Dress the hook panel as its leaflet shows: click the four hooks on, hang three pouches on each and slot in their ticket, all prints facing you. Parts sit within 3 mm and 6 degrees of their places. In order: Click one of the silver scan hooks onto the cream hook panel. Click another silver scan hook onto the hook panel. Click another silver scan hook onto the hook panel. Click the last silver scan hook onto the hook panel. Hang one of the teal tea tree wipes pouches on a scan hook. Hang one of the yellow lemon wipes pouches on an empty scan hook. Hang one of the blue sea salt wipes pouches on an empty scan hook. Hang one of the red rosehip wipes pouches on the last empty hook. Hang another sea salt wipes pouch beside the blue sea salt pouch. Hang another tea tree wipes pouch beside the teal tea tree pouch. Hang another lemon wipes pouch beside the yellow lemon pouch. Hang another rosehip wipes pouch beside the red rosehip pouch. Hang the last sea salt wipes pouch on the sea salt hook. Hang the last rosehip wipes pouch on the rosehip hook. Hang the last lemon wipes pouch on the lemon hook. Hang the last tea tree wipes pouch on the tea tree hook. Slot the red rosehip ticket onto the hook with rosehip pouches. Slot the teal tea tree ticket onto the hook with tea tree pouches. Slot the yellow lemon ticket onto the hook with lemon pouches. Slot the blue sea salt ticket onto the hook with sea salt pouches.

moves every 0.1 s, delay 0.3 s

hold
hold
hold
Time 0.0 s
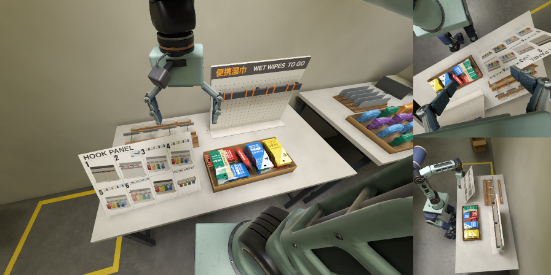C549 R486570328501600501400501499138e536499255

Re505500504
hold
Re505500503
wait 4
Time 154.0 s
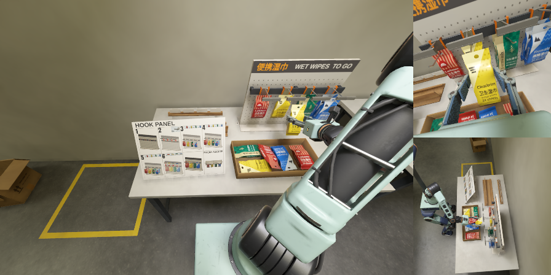C549 R611622387499544590600499502066e571517297

R499504514
R499503512
R499503509
R499502499
R497501488
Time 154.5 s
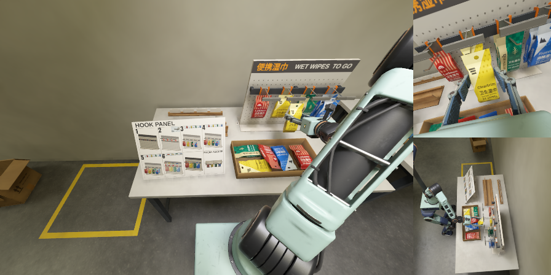C549 R611623393499544590600499502066e571520300

R492502487
R488504492
R491505497
hold
hold
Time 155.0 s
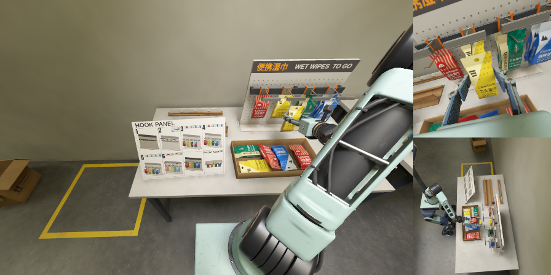C549 R609624392499544590600499501066e571519300

hold
hold
R500494506501500499500
R499490512
R499494513
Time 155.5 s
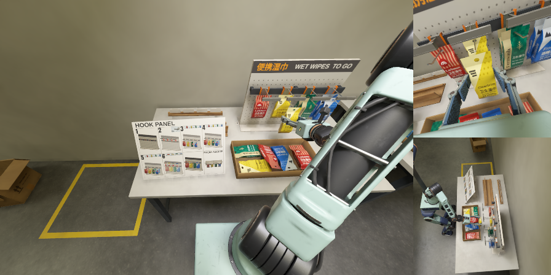C549 R607625391499544590600499502066e571519300

R500500512
R500504510
R499505509
R499503513
R499502519501501500500
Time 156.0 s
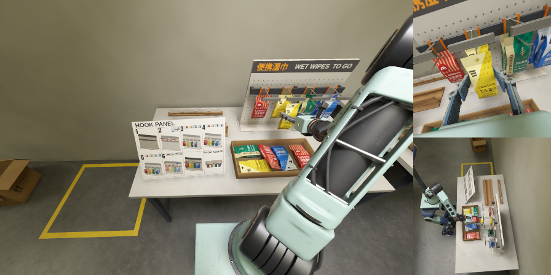C549 R607623396499544590600498502066e570519302

R500501523504501500500
R500501524507500500500
R500502520507500500500
R499502515505500500500
R499501507503500500500
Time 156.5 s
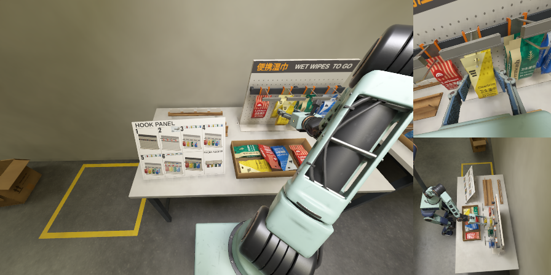C549 R606625405500541591600499501066e571523307

R500501502
hold
hold
hold
R500501500499500500521
